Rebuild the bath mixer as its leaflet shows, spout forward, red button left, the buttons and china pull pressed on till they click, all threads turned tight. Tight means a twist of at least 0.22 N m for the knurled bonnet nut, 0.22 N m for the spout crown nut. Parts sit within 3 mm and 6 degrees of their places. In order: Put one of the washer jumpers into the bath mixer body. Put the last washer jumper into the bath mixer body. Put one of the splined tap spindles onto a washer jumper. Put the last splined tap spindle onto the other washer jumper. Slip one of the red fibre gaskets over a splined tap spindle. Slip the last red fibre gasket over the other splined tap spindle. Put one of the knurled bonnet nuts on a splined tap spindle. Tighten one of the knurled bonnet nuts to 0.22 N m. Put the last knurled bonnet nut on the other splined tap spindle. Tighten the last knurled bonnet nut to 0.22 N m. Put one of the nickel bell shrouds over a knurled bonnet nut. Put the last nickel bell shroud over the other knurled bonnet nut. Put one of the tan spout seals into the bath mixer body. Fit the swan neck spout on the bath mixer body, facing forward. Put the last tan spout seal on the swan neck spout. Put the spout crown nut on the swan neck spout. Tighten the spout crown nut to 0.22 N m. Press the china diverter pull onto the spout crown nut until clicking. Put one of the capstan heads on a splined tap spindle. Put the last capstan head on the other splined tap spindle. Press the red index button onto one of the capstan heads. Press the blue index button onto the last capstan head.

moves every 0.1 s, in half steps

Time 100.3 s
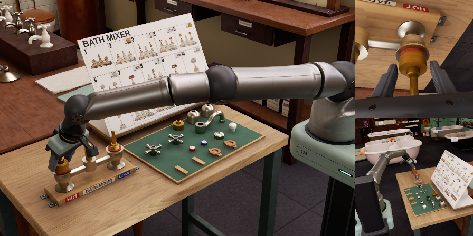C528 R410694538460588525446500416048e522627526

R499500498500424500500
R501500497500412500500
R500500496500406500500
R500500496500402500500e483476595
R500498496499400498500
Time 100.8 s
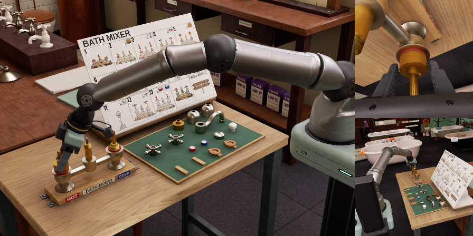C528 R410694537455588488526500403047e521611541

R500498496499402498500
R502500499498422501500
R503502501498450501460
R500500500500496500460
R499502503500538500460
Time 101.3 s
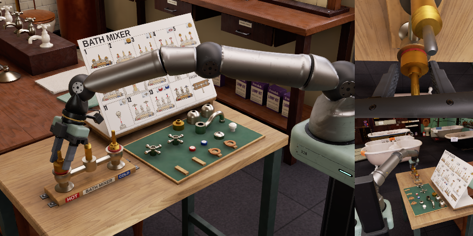C528 R410694536467588466572500431047e517621555

R500498500500572500500
R498500505500594500500
R498500505502598499500
R500500504502596499490
R500498504500596500490
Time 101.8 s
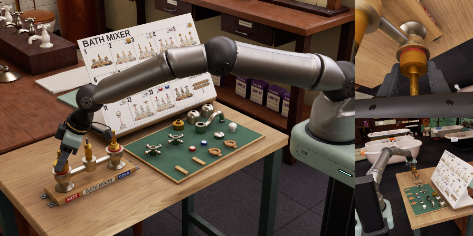C528 R409694537453588501498500400040e523613533

R500498504500592500490
R501498502501578502500
R501498502501558502510
R500498500500518500508
R497504499500476500500
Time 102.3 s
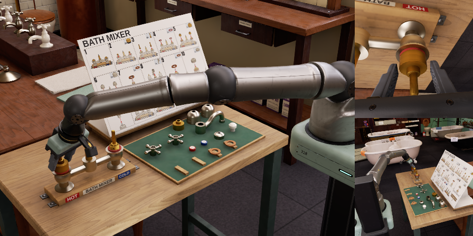C528 R410694538462589527442500418048e521628527

R499500496500440500500e512444493
R500500496500418500500
R499500498501426502500
R501498497500444500460
R501498497500482500460
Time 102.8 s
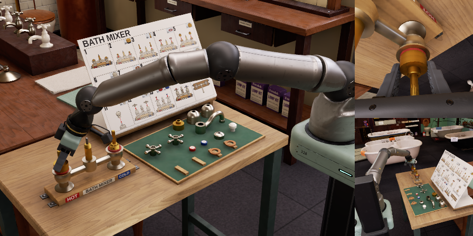C528 R409694537453588500499500400040e523613533

R501498502500524500490
R501500502500560500490
R501498504500582500490
R501498502500576500500
R500498500500558500500
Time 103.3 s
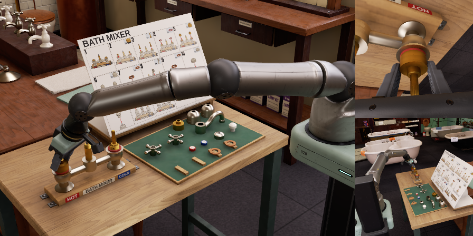C528 R410694538459588523451500413040e523625525

R502500499500536500500
hold
hold
R501500497500502500510
R501500497500502500508
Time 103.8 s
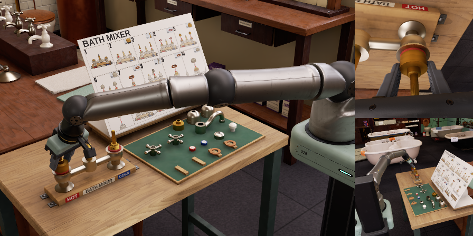C528 R410694538463588529438500421045e521630527

hold
hold
hold
R498500501500490500500
R498500501500474500500
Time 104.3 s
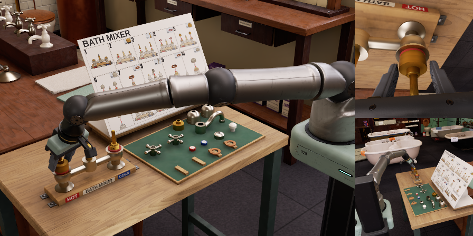C528 R410694538462588527443500418048e521630526

R499498498500456500500
R500498496500442500500
R499500496500446500500
R499500498500458500460
R499500498500476500460
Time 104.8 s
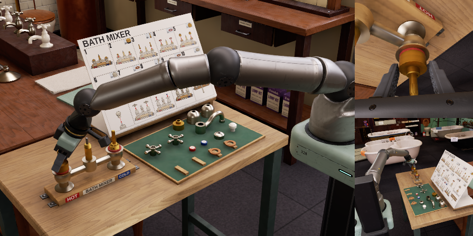C528 R409694538454588508483500401039e523616528

R500498500500492500460
R499498498500498500490
R499498498500500500490
R500498500500510500490
R500498500500526500500
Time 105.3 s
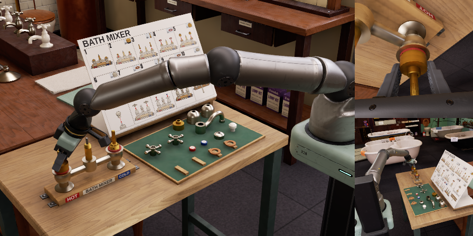C528 R409694538454588510478500402039e523616528

R501500502500544500500
R501500502500560500500
R500500500500558500500
R502500499501544502500
R503500497499526503500
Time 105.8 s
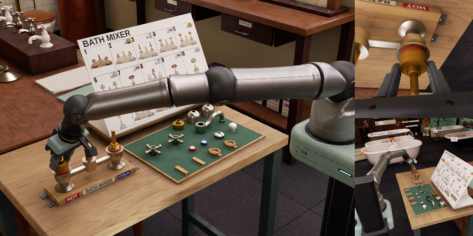C528 R410693539462588529439500420041e521629526

hold
hold
R500500500500500500500
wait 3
R500500500500500500511
hold
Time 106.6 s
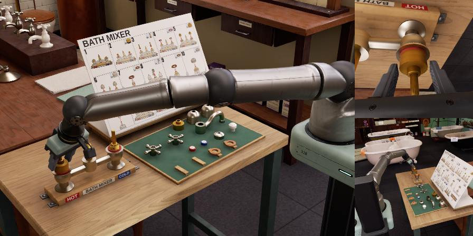C528 R410693538463588529438500422051e521630527

hold
R502488499
R501468497499502498500
R504440500499500498500
R509418512499498498506
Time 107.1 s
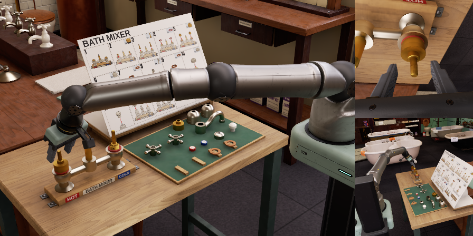C528 R410684539463588529438500422052e522626527

R526424529497494497500
R545456551495490493500
R561482569495486491500
R568496575494484490500
R573502577494486490500
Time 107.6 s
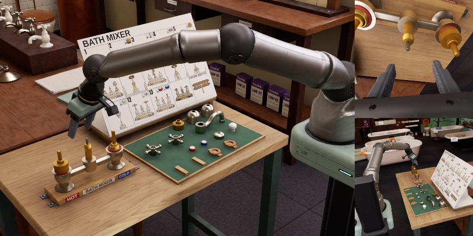C528 R425675555467592520448500415057e530601526

R573506577494486490500e525432531
R572506580495484487500
R572506580495484487500
R572508580496484489500
R571514578496484489500
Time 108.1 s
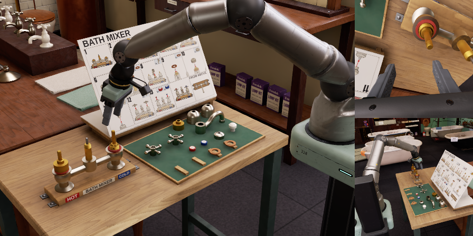C528 R446677577474596511462500408057e537584538

R570520576495486487500
R571526578495486487500
R568530577498484488500
R568534577498484488500e502492551
R570534576498486488500e500496549
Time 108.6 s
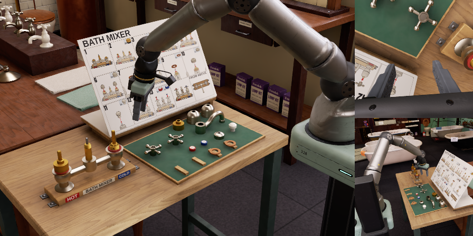C528 R465686598484599504476500403057e539578554

R569534574498486488500e501498551
R568532575498484488500e499502554
R568532577498484488500e499504554
R569532578498486490500
R568534577500486489500
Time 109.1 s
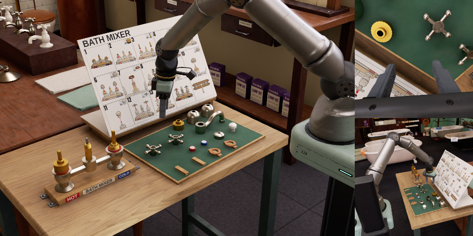C528 R485695619493600500491500400057e539578569

R565534569499486487500
R555532560498488490500
R538530543500492494500
R518528519501496497500
R504522505
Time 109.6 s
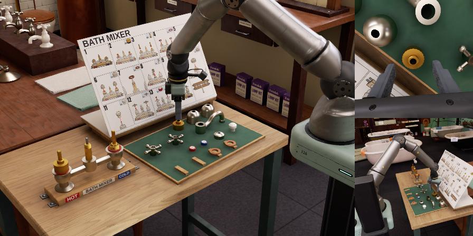C528 R496703630500600500499500400057e538582580

R498514501
R498508501
hold
hold
R500512500
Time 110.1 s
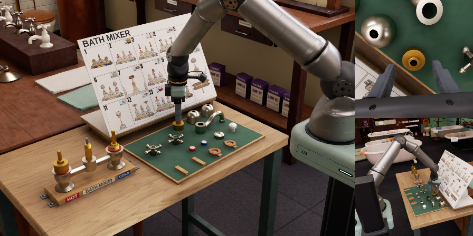C528 R495705630500600500499500400057e537583580

R500526500
R501532502
R501530502
R502528499
R500522500
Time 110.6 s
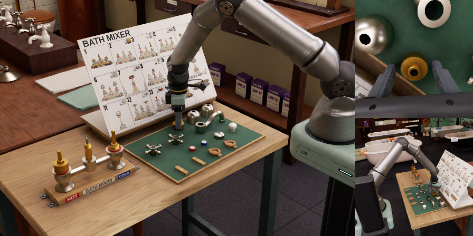C528 R496713631500600500499500400057e535588583

R500514500
hold
hold
R500498500500500500460
R500498500500500500460
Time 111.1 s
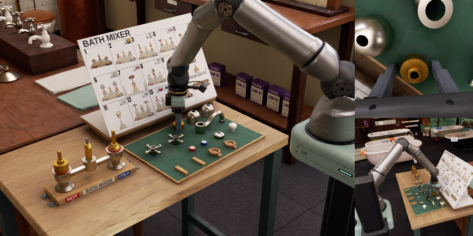C528 R495714631500600500499500400041e534589583

R499500498500500500460
R500500500500500500490
R500500500500500500490
R500500500500500500490
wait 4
R499480496500498500500
R491460488500490500500
R474450465500472500500
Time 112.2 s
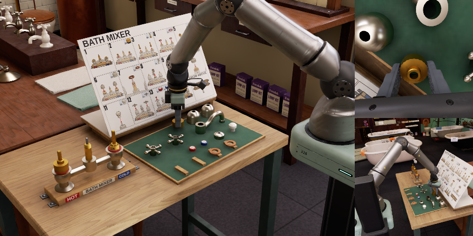C528 R495710629500600500502500400039e535586582

R457448444500456500500e509474458
R447450430499446498500
R443454425500440500500
R441456424500440500500
R443456424500440500500
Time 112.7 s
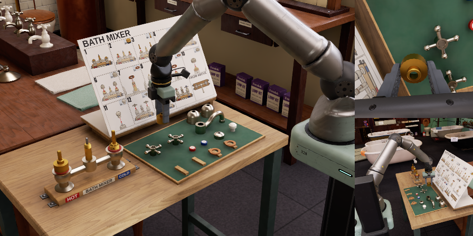C528 R480697611500600500551500414039e538580571

R442458422500438500500
R443458425500440500500
R443456424500440500500
R443456424500440500500
R443458424500440500500
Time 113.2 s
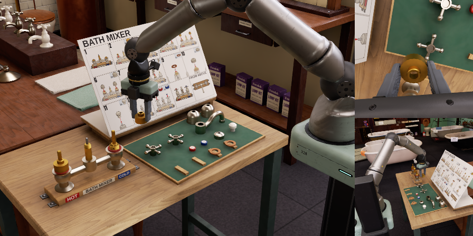C528 R464684589500600500591500458039e537580565

R443460424498440501500
R442464422498438501500
R443472424500440500500
R451496435500450500500
R465518454498464501500
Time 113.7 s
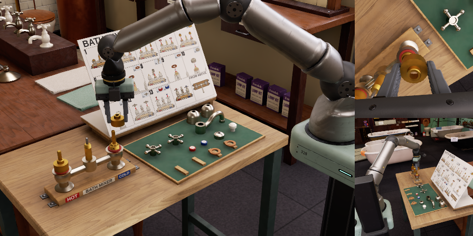C528 R448677569501600500599499513039e532586561

R480524476499480503500
R495520491
R502516499500500500500
R501510502
hold
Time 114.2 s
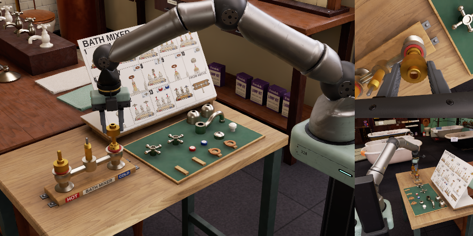C528 R446682566500600500598500522039e530590560

hold
hold
R500500500
R500502500
R500506500
R500510500
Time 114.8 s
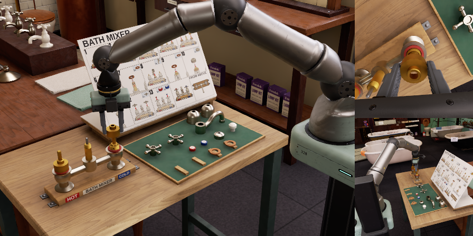C528 R446683566500600500598500522039e529590560

R500510500
R500510500
R500510500
R500512500
R500512500
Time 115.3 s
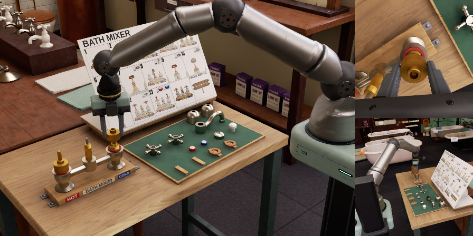C528 R446687566500600500598500522039e529592560

R500510500
R500508500e499504492
R500510500
R499510498
R500510500
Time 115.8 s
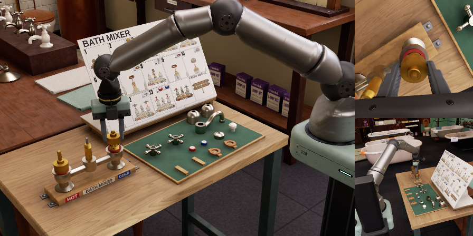C528 R446690566500600500598500522039e528593559

R500510500
R500510500
R500510500
R500510500
R500510500
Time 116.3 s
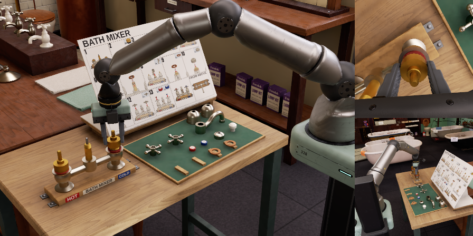C528 R446693566500600500598500522039e527595559

R500508500
R500500500
hold
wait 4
R500500500500524500500
R500500500500550500500
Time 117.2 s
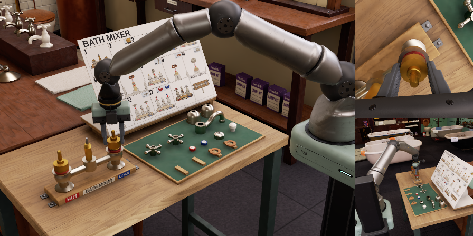C528 R446693566500600500600500509039e527595559

R500500500500578500500
R500500500500600500500
R500500500500608500500
R500500500500608500500
R500500500502608499500
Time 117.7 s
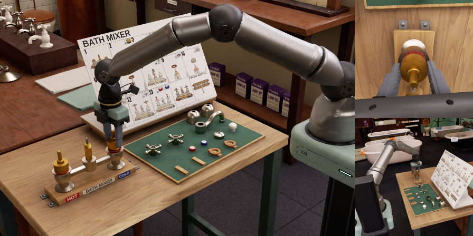C528 R446693566500600500564500423039e527596553

R502500499502610499500
R502500499500610500500
R499500498500610500500e500512466
R499500498500610500500
R499500498500608500500
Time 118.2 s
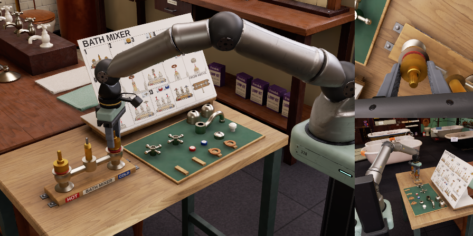C528 R446693566500600499463499407039e526599544

R499500498502608499500
R499500498502610499500
R499500498500610500500
R499500498500610500500
R499500498500608500500
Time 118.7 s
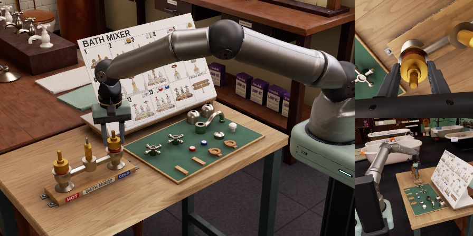C528 R446693566500600500401500487039e526602538

R499500498500608500500e496522474
R499500498500610500500
R499500498500610500500
R499500498500610500500
R497500499500606500500
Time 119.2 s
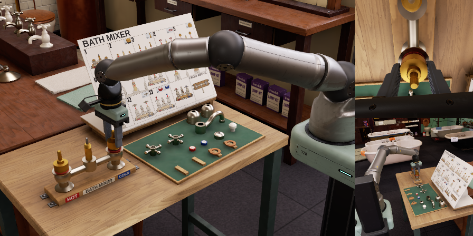C528 R446693566500600500440500580039e525607532

R497500499500586500500
R499500498500560500500
R499500498500532500500
R499500498500510500500
hold
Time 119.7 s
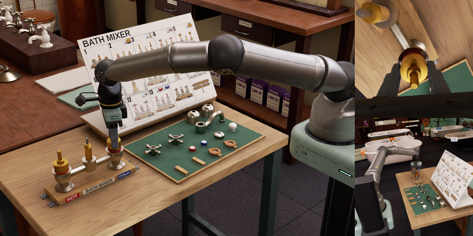C528 R446693566500600500475500597039e525609530

hold
R500500500500500500500
hold
hold
hold
R500500500500500500500
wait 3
R500500500500474500510
R499500498500446500508
R499500498500422500500
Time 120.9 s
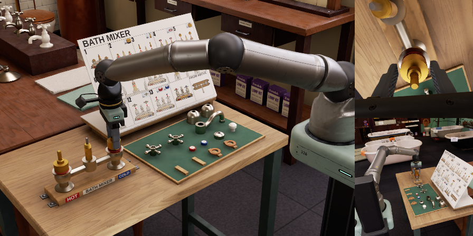C528 R446693566500600500456500590048e525608531

R500500500500400500500
R501502502500390500500
R501500502500390500500e500486517
R502500499500390500500
R500500500500390500500
